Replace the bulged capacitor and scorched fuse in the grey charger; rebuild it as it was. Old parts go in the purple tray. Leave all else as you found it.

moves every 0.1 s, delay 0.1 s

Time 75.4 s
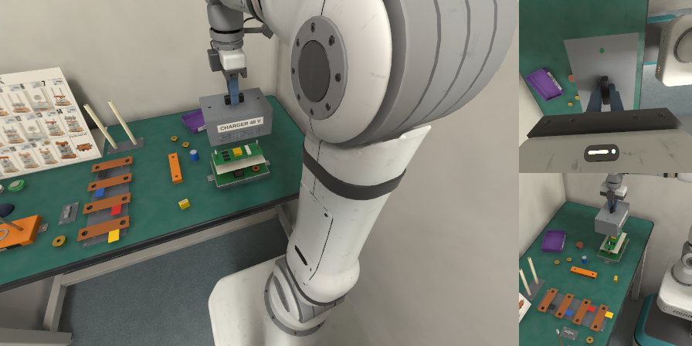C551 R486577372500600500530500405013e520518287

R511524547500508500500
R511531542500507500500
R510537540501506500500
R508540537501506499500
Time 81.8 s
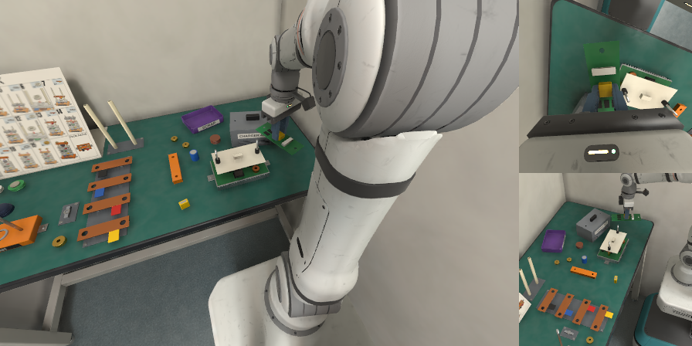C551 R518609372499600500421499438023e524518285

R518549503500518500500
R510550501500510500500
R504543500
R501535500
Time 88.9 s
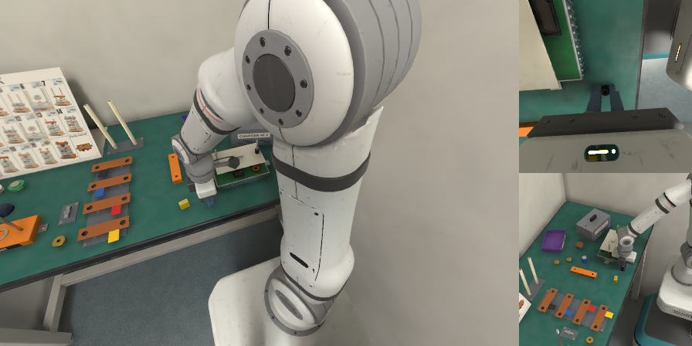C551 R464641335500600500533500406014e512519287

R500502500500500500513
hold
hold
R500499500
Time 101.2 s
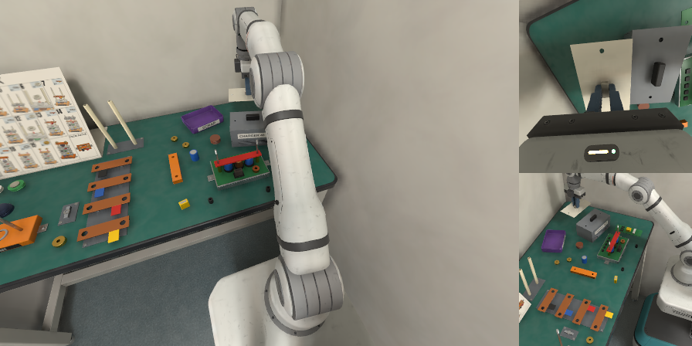C551 R491613441500600499509499400013e509555350

R501550505
R500544501
R500536500
R500525500
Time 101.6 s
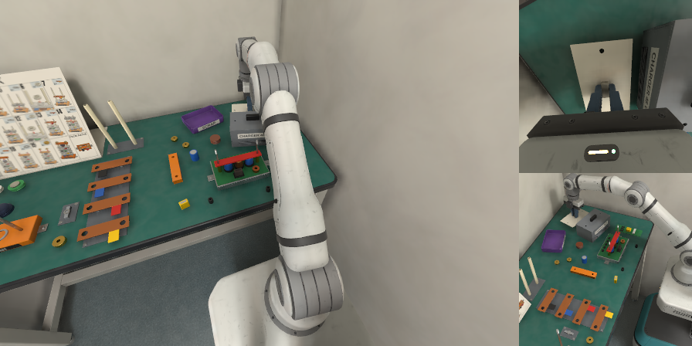C551 R491633445500600500508500400013e509561355

R500515499
R500507499
hold
hold
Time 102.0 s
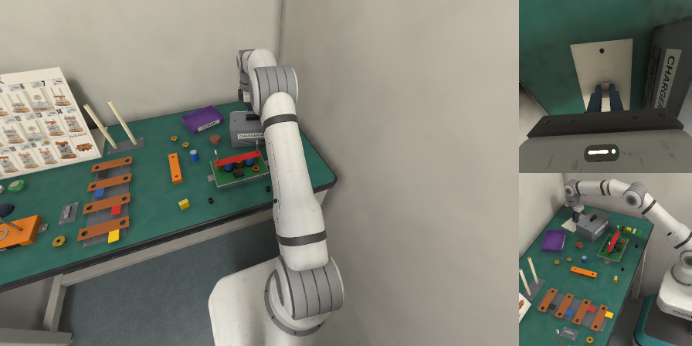C551 R491641445500600500508500400013e509562356

R500501500500500500514
hold
R500499500
R500494500
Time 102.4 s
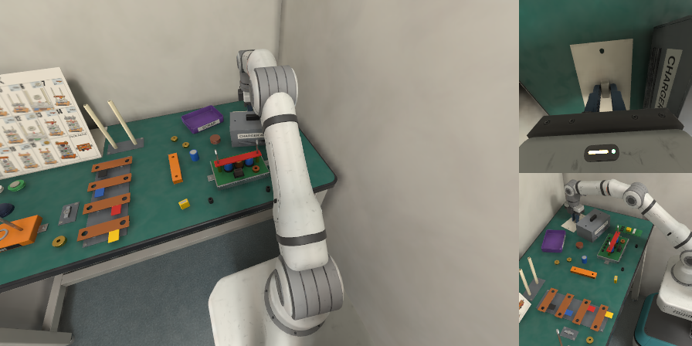C551 R491641445500600500508500400023e509562356

R500482500
R500470498500500500511
R499459489
R497454479500498500500
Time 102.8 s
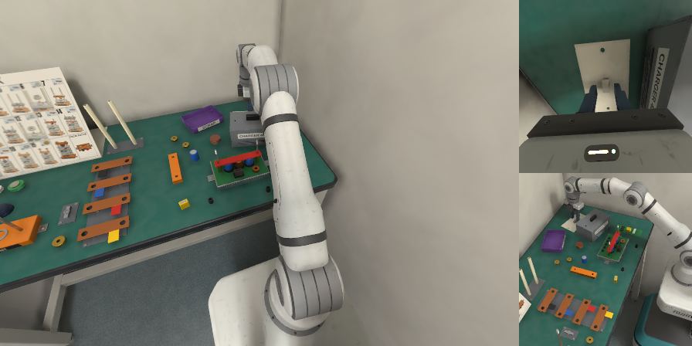C551 R491634445500600500508500400036e509560355

R495457466500497500500
R494465457500496500500
R493473451500495500500
R493481448499495500500
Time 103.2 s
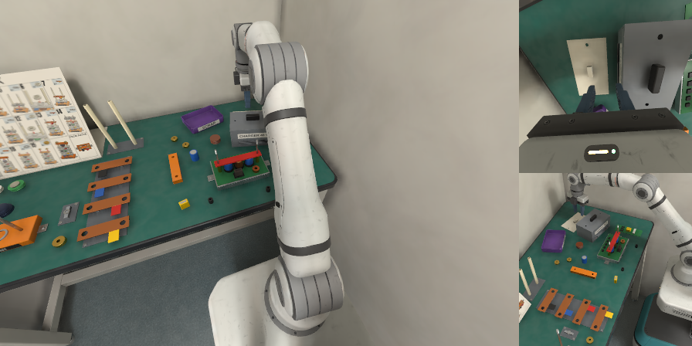C551 R489617431500600501512501401038e510545342

R493491446499495500500
R492499445499495500500
R492506445499495500500
R492511445500495500500
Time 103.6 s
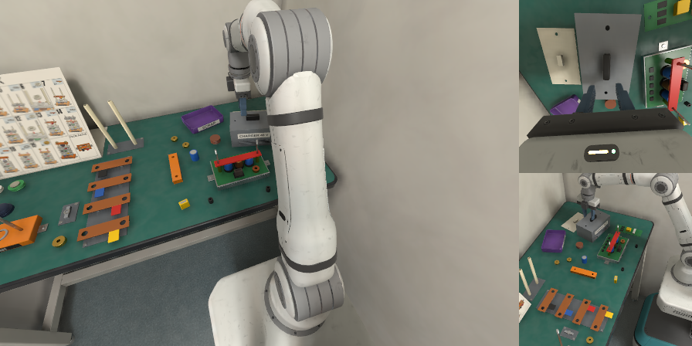C551 R486612409500600500520500402038e511530322

R493513445500495500500
R493513445499495500500
R493514446499495500500
R493514448499495500500
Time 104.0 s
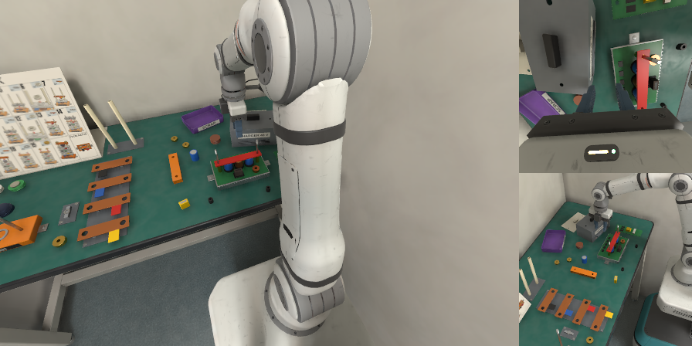C551 R483618385500600500527500404038e513523305

R494511456500495500500
R495508467
R497504482499498500500
hold
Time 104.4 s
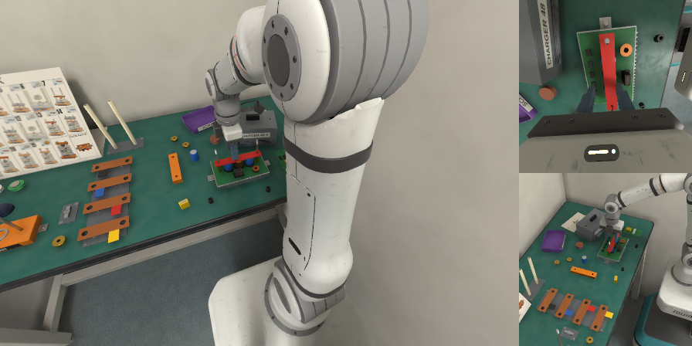C551 R480623366500600501533501406038e516519293

hold
hold
R500500500
R500504500
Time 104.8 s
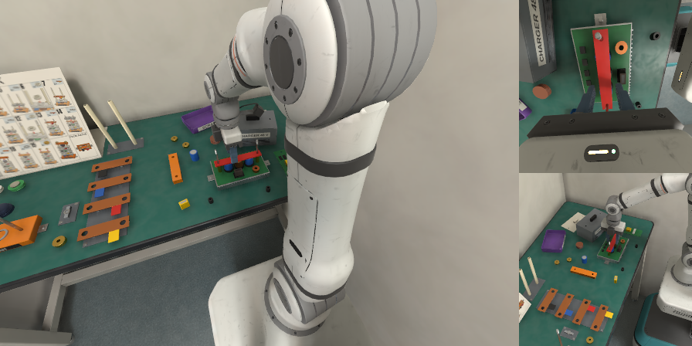C551 R480623364500600500534500406038e516519292

R500511500
R500513500500500500462
R500507500
hold
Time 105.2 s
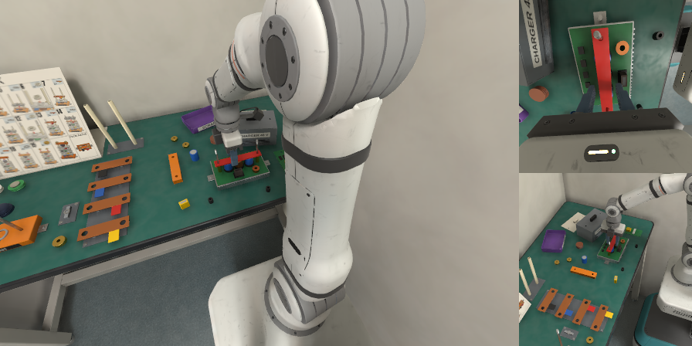C551 R480627364500600500534500406038e515519294

hold
hold
hold
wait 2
R500492500
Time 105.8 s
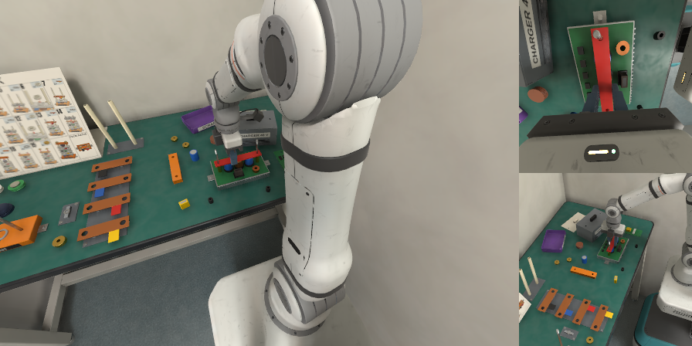C551 R480627364500600500534500406023e515519294

R500481500
R500466500
R500455500
R500448499500501500500
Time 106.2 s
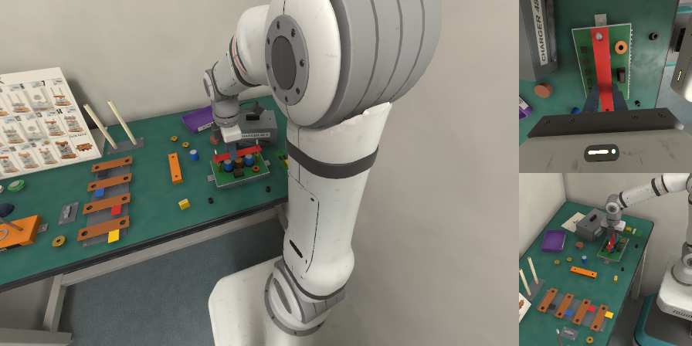C551 R480619365500600500534500406023e517519290

R496448499500503500500
R483456498500510500500
R468470497500517500500
R457494496499523500500
